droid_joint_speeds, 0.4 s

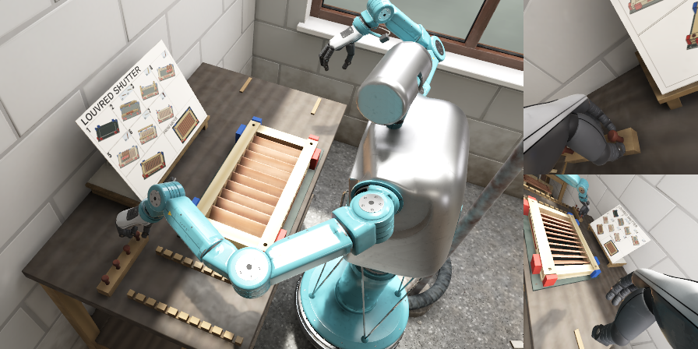R joints 133 103 -77 133 112 -87 6, 342 -360 234, 1 0 -100, 87 50 0, 48, tips 15 15 124, 21 78 125, 4 78 125. L joints 87 50 -71 79 49 -71 56, 675 383 40, 0 -1 -100, -90 -43 1, 11, tips 15 -28 124, 16 -66 125, 6 -44 74. Torso joints 190. Base. Camera 189 851 1040, 19 -62 -76, -93 -37 7

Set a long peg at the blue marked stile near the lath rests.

[0.00, 0.00, 0.00, 0.00, 0.00, 0.00, 0.00, 0.50, 0.000, 0.000, 0.000, 0.000, 0.000, 0.000, 0.000, 0.000, 0.000, -0.01, 0.00, 0.00, -0.01, -0.01, 0.01, 0.00, 0.95, 0.000, -0.008, 0.000, 0.000, 0.006, 0.000, 0.000, 0.000, 0.000, 0.000, 0.000, 0.000, 0.000]
